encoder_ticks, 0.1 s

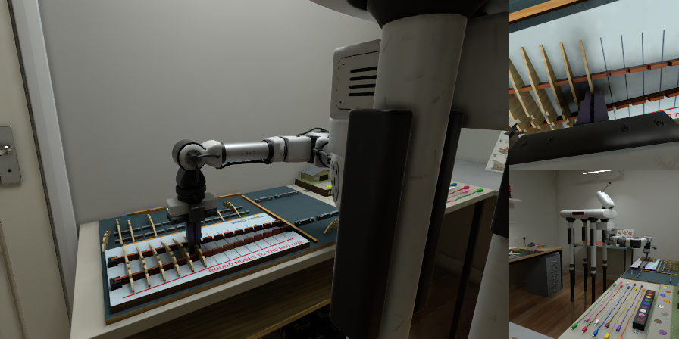R joints 38 89 -89 126 -91 91 -92, 595 164 51, 1 0 -100, -1 -100 0, 4. Torso joints 645. Base. Camera -5 346 388, 84 -49 -24, -51 -86 0
2481,3056,1032,3480,1013,3087,1004,4,645,0,0,2048

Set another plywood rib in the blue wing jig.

2482,3056,1030,3482,1012,3085,1006,16,644,0,0,2048
